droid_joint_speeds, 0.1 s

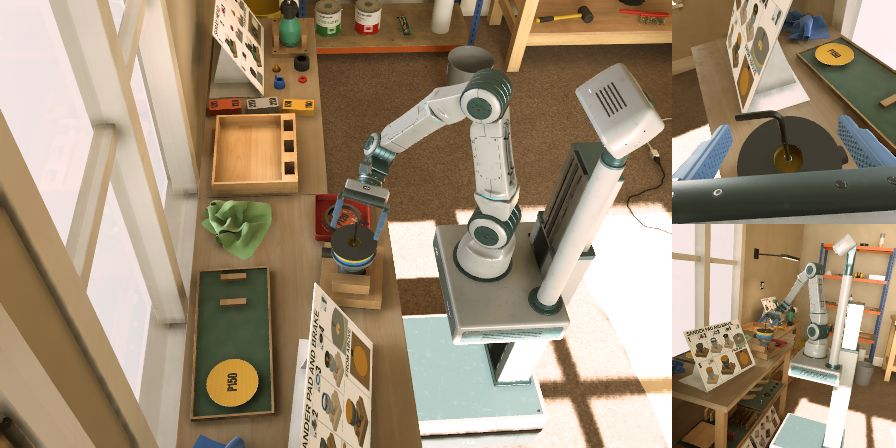R joints 33 10 3 135 65 70 -142, 423 4 223, 34 79 -51, 92 -39 0, 104. Torso joints 480. Base. Camera 578 1077 1530, -6 -64 -77, -100 7 2

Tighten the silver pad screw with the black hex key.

[0.00, 0.00, 0.00, 0.00, 0.00, 0.00, 0.00, 0.00, 0.000, 0.000, 0.000, 0.00]
